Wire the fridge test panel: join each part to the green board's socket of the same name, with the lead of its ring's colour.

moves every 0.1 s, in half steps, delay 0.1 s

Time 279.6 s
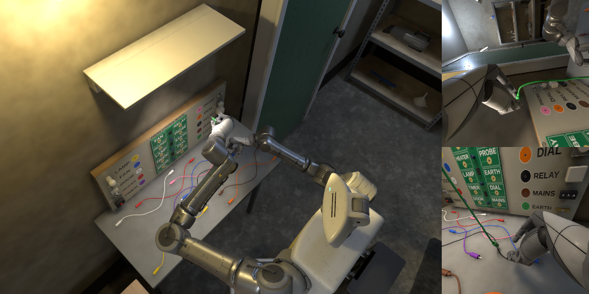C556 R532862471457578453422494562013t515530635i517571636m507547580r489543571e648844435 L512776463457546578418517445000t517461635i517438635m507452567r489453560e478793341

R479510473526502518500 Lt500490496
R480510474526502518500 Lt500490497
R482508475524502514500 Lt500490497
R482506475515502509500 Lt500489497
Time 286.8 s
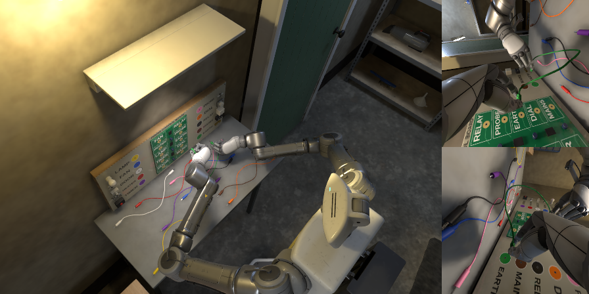C556 R513853484434548558433496426000t517539634i517561635m507549568r489547560e648814463 L488828458447553566423503436000t517460635i520439635m507452567r489453560e480811325

R456504527t502520493 L467500539t501479492
R462500524t502520493 L471498534t501479492
R479496515t502520493 L483496518t501479492
R493496503t502520493 L495494504t501479492
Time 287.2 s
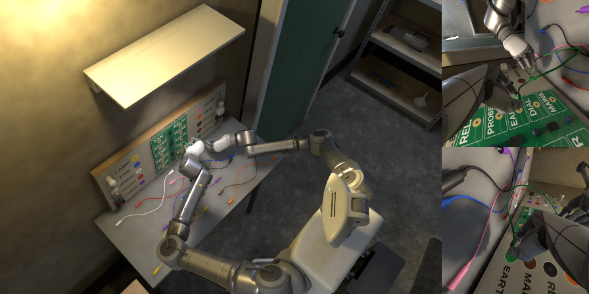C556 R503857491435548559433500426000t517539634i517561635m507549568r489547560e636811465 L481829467447555565423500437000t517461634i517439635m507452567r489453560e479804333

Rt502520492 Lt501482494i503516494
Rt502520492 Lt500488496i502510496
Rt502520492 Lt499490497i501508497
R499498497t502520493 L499500497t500490497
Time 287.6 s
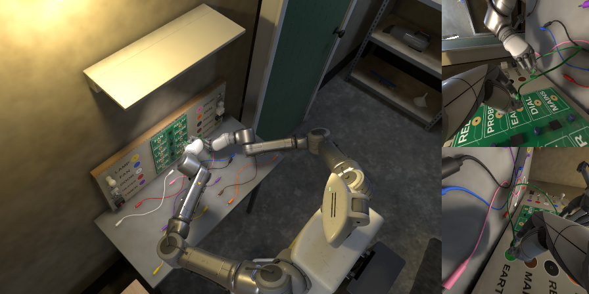C556 R502857491435548559433500426000t517539634i517561635m507549568r489547560e635810465 L481829468447554565423500437000t517461635i518439635m507452567r489453560e479803334

Rt502520493 L499502497t500490497
Rt502520493 L501502498t500490497
Rt502520493 Lt500490497
R501498498t502520492 L502498497t500490497
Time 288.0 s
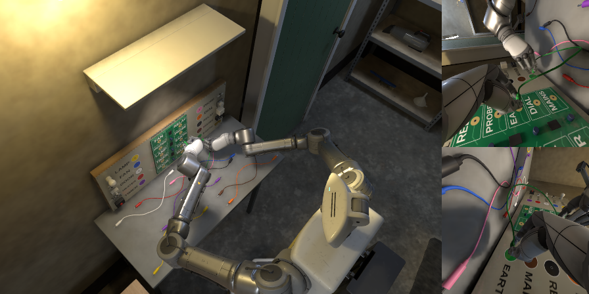C556 R502857492435548559433500426000t517539634i517561635m507549568r489547560e635810465 L480829468447555565423500437000t517461635i517438635m507452567r489453560e479804334

Rt502520492 Lt500490497
Rt502520492 Lt500490497
Rt502520493 Lt500490497
R499498497t502520493 L499498497t500490497
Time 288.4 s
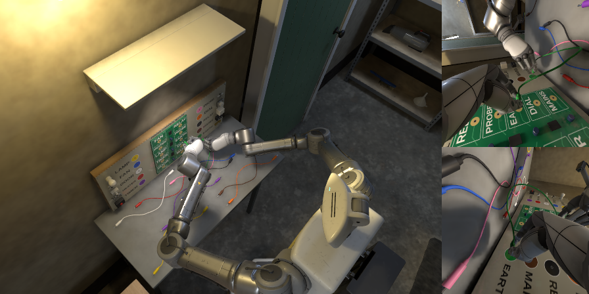C556 R502857492435548559433500426000t517539634i517561635m507549568r489547560e635810465 L481829468447555565423500437000t517461635i517438635m507452567r489453560e479804334

R495498501501498498500t502520493 L495496501500496500500t500490497
R492498505t502520493 L492496505498494499500t500490497
R494498506500498500500t502520492 L494496506t500490497
R495498504t502520492 L495496504t500490497
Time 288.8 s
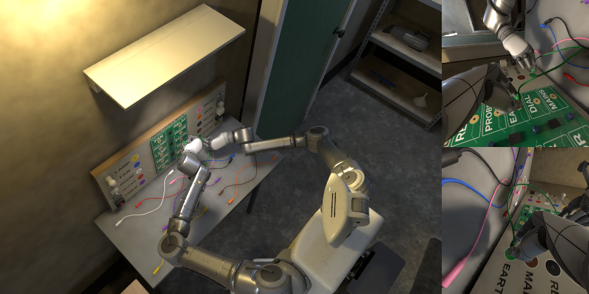C556 R501857493435548558434500425000t517539634i517561635m507549568r489547560e633808466 L479829469446555563424500435000t517461635i517438635m507452567r489453560e480804335

R493496503t502520492 L495498501t500490497
R495496501t502520493 L495498501t500490497
Rt502520493 Lt499490497
Rt502520493 Lt500489497i502510497
